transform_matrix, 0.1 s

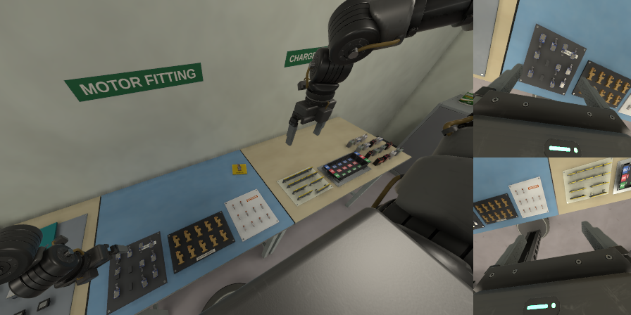R 400 -421 477, 0 0 -100, 0 -100 0, 110. L 427 300 179, 27 -2 -96, 16 -98 7, 110. Base. Camera 123 -36 797, 63 -31 -71, -44 -90 0
right matrix: 1.000 0.000 0.000 0.400 0.000 -1.000 -0.001 -0.421 0.000 0.001 -1.000 0.477; gripper: 0.110
left matrix: 0.948 0.159 0.275 0.427 0.172 -0.985 -0.023 0.300 0.267 0.069 -0.961 0.179; gripper: 0.110
base: 0.000 0.000 0.000

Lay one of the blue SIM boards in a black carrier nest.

right matrix: 1.000 0.000 0.000 0.400 0.000 -1.000 -0.001 -0.420 0.000 0.001 -1.000 0.477
left matrix: 0.954 0.031 0.299 0.435 0.034 -0.999 -0.005 0.294 0.299 0.015 -0.954 0.183
